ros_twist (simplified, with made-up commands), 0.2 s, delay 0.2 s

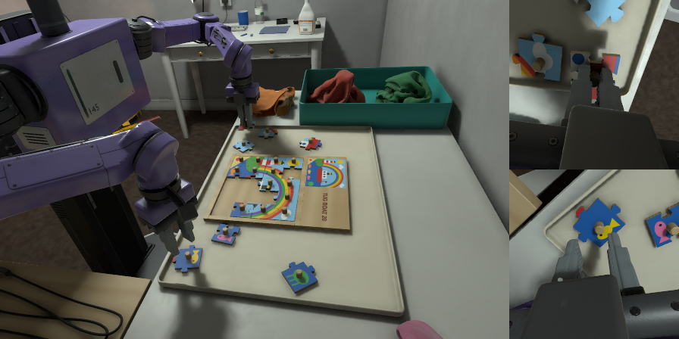R 432 -267 70, 0 0 -100, 37 93 0, 30. L 394 255 55, 0 0 -100, -100 -5 0, 11. Base. Camera 740 -616 534, -29 76 -58, 95 29 -10

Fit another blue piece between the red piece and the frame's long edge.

right_twist: {linear: {x: -0.001, y: 0.011, z: -0.038}, angular: {x: 0.00, y: 0.00, z: 0.00}}
right_gripper: {position: 0.030}
left_twist: {linear: {x: 0.085, y: -0.236, z: 0.022}, angular: {x: 0.01, y: -0.01, z: -0.03}}
left_gripper: {position: 0.006}
cmd_vel: {linear: {x: 0.000, y: 0.000}, angular: {z: 0.00}}
